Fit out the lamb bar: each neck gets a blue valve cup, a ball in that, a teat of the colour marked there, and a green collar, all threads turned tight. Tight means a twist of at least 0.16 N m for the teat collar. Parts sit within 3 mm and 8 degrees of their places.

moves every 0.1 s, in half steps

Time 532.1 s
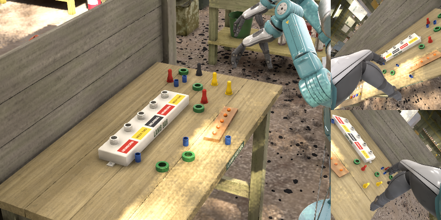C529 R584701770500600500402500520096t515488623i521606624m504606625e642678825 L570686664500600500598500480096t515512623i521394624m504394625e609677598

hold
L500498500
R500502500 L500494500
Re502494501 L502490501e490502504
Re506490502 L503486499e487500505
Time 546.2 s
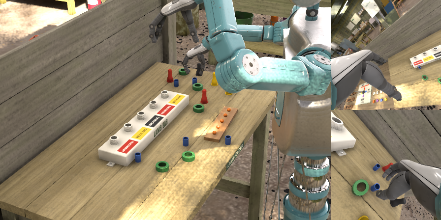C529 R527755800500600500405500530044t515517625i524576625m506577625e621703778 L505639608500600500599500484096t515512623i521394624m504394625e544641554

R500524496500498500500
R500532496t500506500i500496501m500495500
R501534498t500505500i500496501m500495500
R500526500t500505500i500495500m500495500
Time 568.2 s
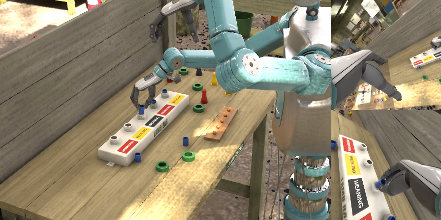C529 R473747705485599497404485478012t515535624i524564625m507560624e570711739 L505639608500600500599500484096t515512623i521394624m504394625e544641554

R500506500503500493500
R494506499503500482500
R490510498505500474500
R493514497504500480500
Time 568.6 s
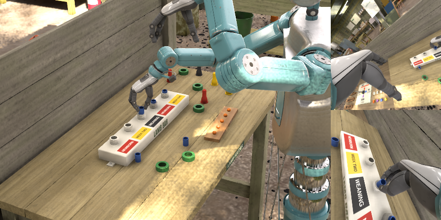C529 R472749705499600500402499478012t515535624i524564625m507560624e565707735 L505639608500600500599500484096t515512623i521394624m504394625e544641554

R496512498
hold
Rt503510497m500499500
hold
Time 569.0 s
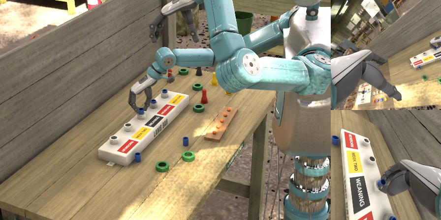C529 R472750705500600500402500478013t515535624i524565625m507560624e563706733 L505639608500600500599500484096t515512623i521394624m504394625e544641554

hold
R500506500t501505499i499496499m500499500
R500512500t499500500i500499500m500499500
R500510500t500499500i500501500m500501500
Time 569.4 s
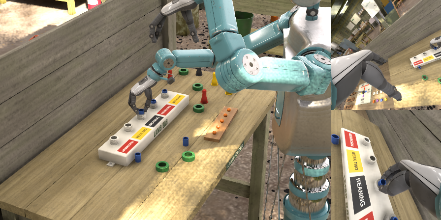C529 R472751705500600500402500478014t515534624i524565626m507560625e563706733 L505639608500600500599500484096t515512623i521394624m504394625e544641554

Rt500499500i500502500m500502500
R500494500t500498500i500502500m500503500
R500486500t500497500i500503500m500504500
R500474500t500491500i500506500m500508500
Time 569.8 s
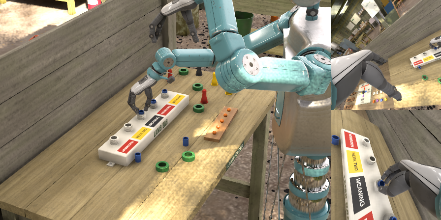C529 R472749705500600500402500478020t515531624i525568626m507564625e563706733 L505639608500600500599500484096t515512623i521394624m504394625e544641554

R500466500i499504500
R500470500t500493500
R500480500m500502500
R500490500
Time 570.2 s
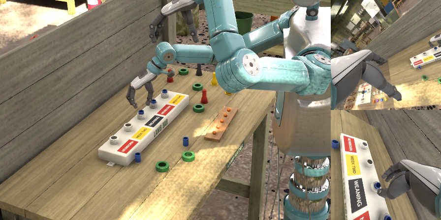C529 R472744705500600500402500478032t515523624i524571626m507570625e563704735 L505639608500600500599500484096t515512623i521394624m504394625e544641554

hold
hold
B500501500
B502507500
B506519500
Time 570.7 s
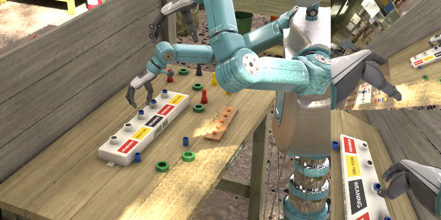C529 R471744704500600500402500478033t514523624i524571626m507570625e562704734 L504639607500600500599500484096t515512623i521394624m504394625e544641553

B510533500
B514545500
R498500495 B516552500
B517555500
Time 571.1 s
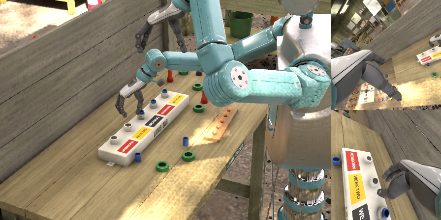C529 R461744684500600500402500478033t514523624i524571626m507570625e554704716 L494639587500600500599500484096t515512623i521394624m504394625e535641536

B517555499
B516551499
B514544500
B510533500
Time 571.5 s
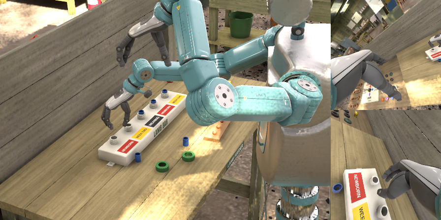C529 R451744663500600500402500478033t514523624i524571626m507570625e543704695 L484639566500600501599500484096t515512623i521394624m504394625e525641514

B506520500
B502507500
hold
hold
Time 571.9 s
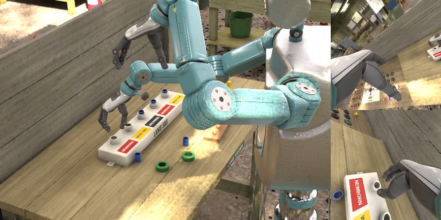C529 R450744661500600500402500478033t514523624i524571626m507570625e541704690 L483639563500600500599500484096t515512623i521394624m504394625e522641509

hold
hold
hold
hold
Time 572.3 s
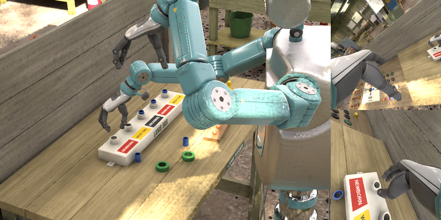C529 R450744661500600500402500478033t514523624i524571626m507570625e541704690 L483639564500600500599500484096t515512623i521394624m504394625e522641509

R508492501t501497500i500503499m500504500
R518484503t501494500i500505499m500506500
R543488507500498500500i500505500
R569496512500494500500
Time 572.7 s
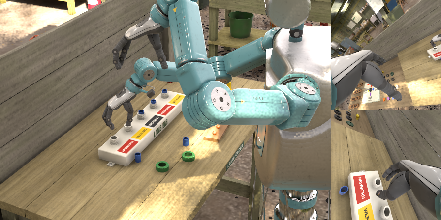C529 R456742662500600500403500477043t515518624i524576625m507576625e544706694 L483639564500600500599500484096t515512623i521394624m504394625e522641509

R589506516500492500500
R597512517500492500500
R601518517501492498500
R601520517499492497500
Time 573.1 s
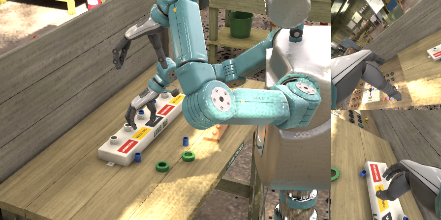C529 R477744665499600500404499471045t515517624i524577625m507576625e559714706 L483639564500600500599500484096t515512623i521394624m504394625e522641509

R601520517499490497500
R603520518501490498500
R601520517500490500500
R600522516500492500500
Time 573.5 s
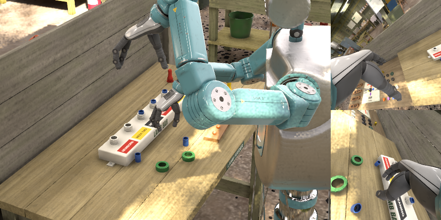C529 R499748669499600500406499465045t515517624i524577625m507576625e577717717 L483639564500600500599500484096t515512623i521394624m504394625e522641509

R590526514499492497500
R575530512499494497500
R549528508501496498500
R524524504
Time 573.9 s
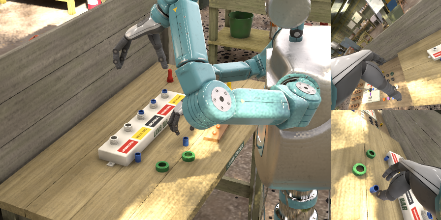C529 R512754671500600500408500461045t515517624i524577625m507576625e592715724 L483639564500600500599500484096t515512623i521394624m504394625e522641509

R508514501
hold
hold
hold
R500512500t500505500i500495500m500496500
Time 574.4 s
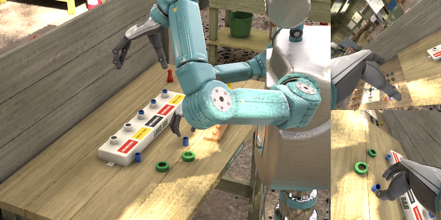C529 R513755671500600500408500461045t515517624i524577625m507576625e593715724 L483639564500600500599500484096t515512623i521394624m504394625e522641509

R500524500
R500532500t500505500i500495500m500496500
R499534502t500504500i500495500m500496500
R500526500t500503500i500495500m500496500
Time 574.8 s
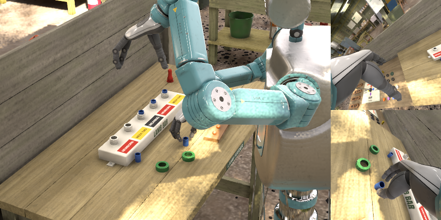C529 R513762671500600500408500461032t516523624i524570625m507571625e594717723 L483639564500600500599500484096t515512623i521394624m504394625e522641509

R500516500t500503500i500495500m500496500
Rt500503500i500495500m500496500
Rt499504500i500495500m500496500
Ri500495500m500496500
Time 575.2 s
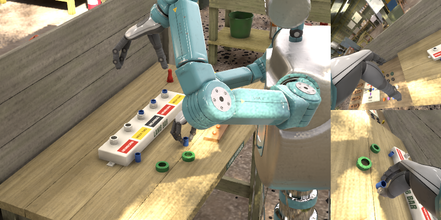C529 R513764671500600500408500461023t515527624i524564626m507566625e595717722 L483639564500600500599500484096t515512623i521394624m504394625e522641509

Rt500504500i500495500m500496500
Rt500504500i500495500m500496500
Rt500504500i500494500m500496500
Rt500499500i500499500m500496501
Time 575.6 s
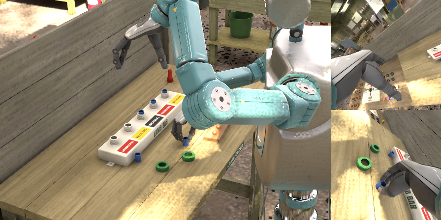C529 R513763671500600500408500461016t515529625i524560626m507561625e595717722 L483639564500600500599500484096t515512623i521394624m504394625e522641509

Rm500496500
R500498500t501505500i500503500m500501500
R498488499i500501499
R490474498t500507499
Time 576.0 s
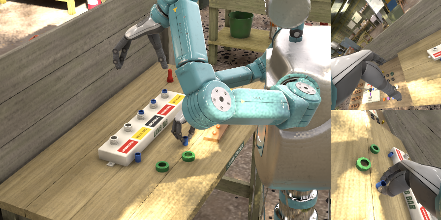C529 R513762671500600500408500461016t515531625i524562626m507562625e595717722 L483639564500600500599500484096t515512623i521394624m504394625e522641509

R462462492500504500500t500506499
R434458487500510500500
R411460484500514500500
R399464481500516500500i499497499m500498499
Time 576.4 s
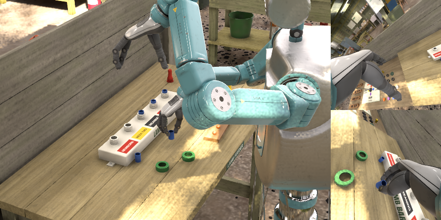C529 R501754669500600500406500467015t515532625i524563626m507563626e582719717 L483639564500600500599500484096t515512623i521394624m504394625e522641509

R395466481500518500500
R395468481499518502500t501505499
R395468481499518502500i499496500m499497500
R393468480500518500500
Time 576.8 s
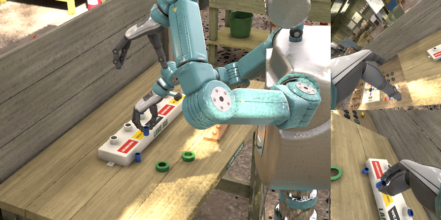C529 R478747665500600500402500480015t515532625i524563626m507562625e562717705 L483639564500600500599500484096t515512623i521394624m504394625e522641509

R393470480502518501500
R396472479501518503500t501505498m500497499
R401482482499516502500i499495498
R413496485499512502500
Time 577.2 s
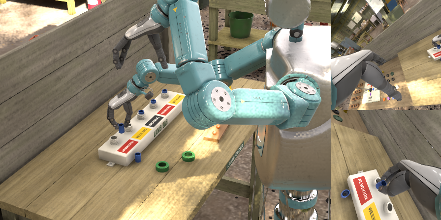C529 R455741661501600500400501492015t515532624i524562626m506561626e544708691 L483639564500600500599500484096t515512623i521394624m504394625e522641509

R445514492501506503500
R477524497t501507499
R495520502
hold
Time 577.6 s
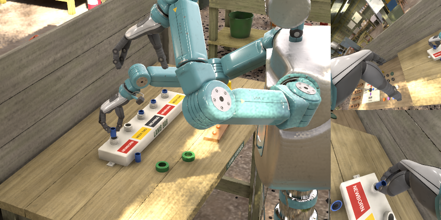C529 R448745660500600500400500495015t515532625i523561626m506561626e540705685 L483639564500600500599500484096t515512623i521394624m504394625e522641509

Rt501507498i500495498m501498498
hold
Rt501508498
Rt501508498
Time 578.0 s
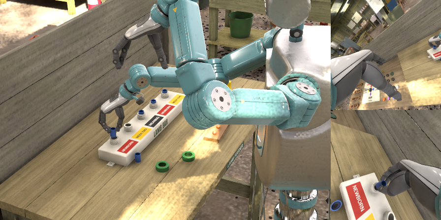C529 R448745660500600500400500495014t515532625i524561625m507561625e540705685 L483639564500600500599500484096t515512623i521394624m504394625e522641509

hold
Rm499497500
Rt501509498
Ri499495499
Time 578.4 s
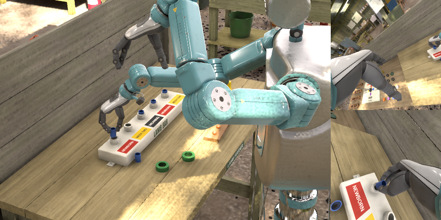C529 R448745660500600500400500495014t515532625i524561625m506561626e540705685 L483639564500600500599500484096t515512623i521394624m504394625e522641509

hold
Rt501509497i498495499
hold
R500500500499500502500
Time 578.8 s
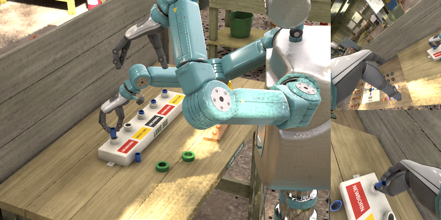C529 R448745660500600500400500495014t515532624i524562626m506561626e540705685 L483639564500600500599500484096t515512623i521394624m504394625e522641509

R506504502499500513500
R512508503499500523500t502509498
R514510504499500523500
R508508501498500514500i499493498m500497498e523520518
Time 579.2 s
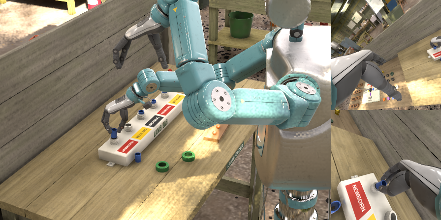C529 R450746660486599499401486495014t515532624i523562626m506561626e546712689 L483639564500600500599500484096t515512623i521394624m504394625e522641509

R504506500499500502500
R501506498501500492500
R494508499502500481500m500497499
R487512499502500475500
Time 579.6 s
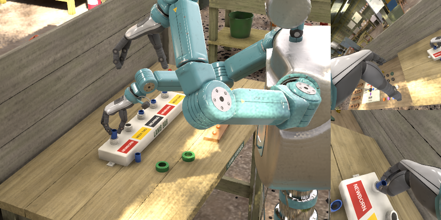C529 R449747660491600499401491495014t515533624i524562626m506561625e545710689 L483639564500600500599500484096t515512623i521394624m504394625e522641509

R491514501502500481500i499493498
R496510500
Rt501509497
R500500500500500500500i499492498m500496499
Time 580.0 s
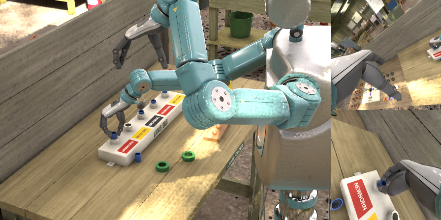C529 R449750660500600500400500495014t515532624i524561626m506561625e541707686 L483639564500600500599500484096t515512623i521394624m504394625e522641509

R500500500t501510497
hold
Ri499493497
R500502500t501507498i499495497m500499499
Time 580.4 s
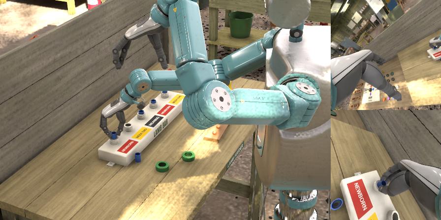C529 R448750660500600500400500495014t515532624i524561626m507561626e541706686 L483639564500600500599500484096t515512623i521394624m504394625e522641509

R500508500t501501499i499502498m500506499
R500512500t501493499i500510499m500513499
R500510500t501488499i500514499m500517499
R500502500t500487500i499513500m500511500
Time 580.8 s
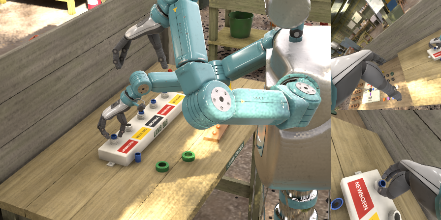C529 R449752660500600500400500495034t516524623i524572624m507575624e541707685 L483639564500600500599500484096t515512623i521394624m504394625e522641509

R501486498t499490501i499507501m500504501
R503474497500496500500
R512474492500484500500
R521482487500470500500
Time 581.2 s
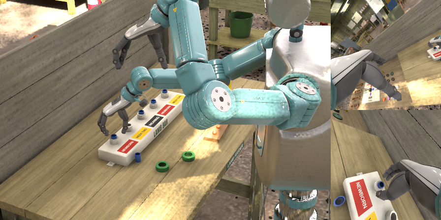C529 R450747659500600500401500487045t515517624i523577625m507577625e541707687 L483639564500600500599500484096t515512623i521394624m504394625e522641509

R524492484500464500500
R524498484500462500500
R524502484500462500500
R524504484498460499500
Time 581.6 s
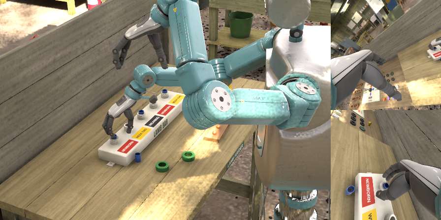C529 R456747655499600500409500460045t515517624i523577625m507577625e544708691 L483639564500600500599500484096t515512623i521394624m504394625e522641509

R524506484499460497500
R524506484501462498500
R522506483500462500500
R524508484500462500500
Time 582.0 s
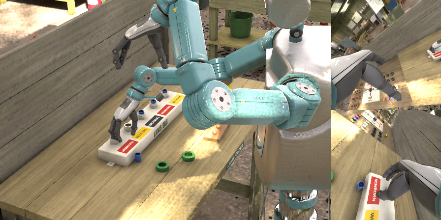C529 R461748652500600500424500435045t515517624i523577625m507577625e544707693 L483639564500600500599500484096t515512623i521394624m504394625e522641509

R524510484500462500500
R523510486500460500500
R522512485498460499500
R522512485501462498500
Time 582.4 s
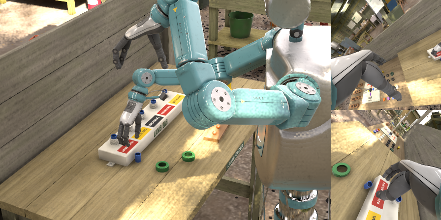C529 R466750649500600500446500416045t515517624i523577625m507577625e544707692 L483639564500600500599500484096t515512623i521394624m504394625e522641509

R522514485501462498500
R521516487500462500500
R515520489500470500500
R510522491500480500500
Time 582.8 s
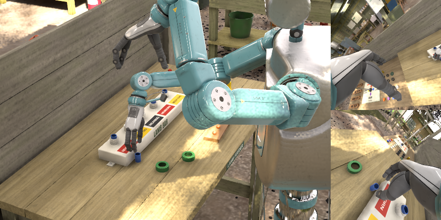C529 R469754646500600500467500406045t515517624i523577625m507577625e542706690 L483639564500600500599500484096t515512623i521394624m504394625e522641509

R506514496
hold
hold
R500500500
R500502500t500504500i500498500m500497500
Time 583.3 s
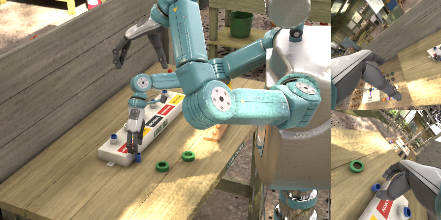C529 R470755646500600500470500405045t515517624i523577625m507577625e542706689 L483639564500600500599500484096t515512623i521394624m504394625e522641509

R500512500t500506500i500496500m500495500
R500522500m500495500
R500530500t500505500i501496500m500495500
R498532499t500504500i501496500m500495500
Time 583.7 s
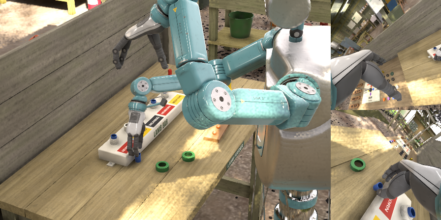C529 R470759646500600500470500405035t515522624i523573625m507572625e542707688 L483639564500600500599500484096t515512623i521394624m504394625e522641509

R500526500t500504500i500496500m500495500
R500516500t500504500i500496500m500495500
Rt500504500i500496500m500495500
R500502500t500504500i500496500m500495500
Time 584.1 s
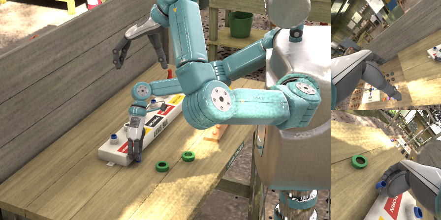C529 R470763646500600500470500405025t515527624i524568625m507566625e542708686 L483639564500600500599500484096t515512623i521394624m504394625e522641509

Rt500505500i500496500m500495500
Rt500504500i500496500m500495500
Rt500505500i500496500m500494500
Rt500500499i500496500m500500499
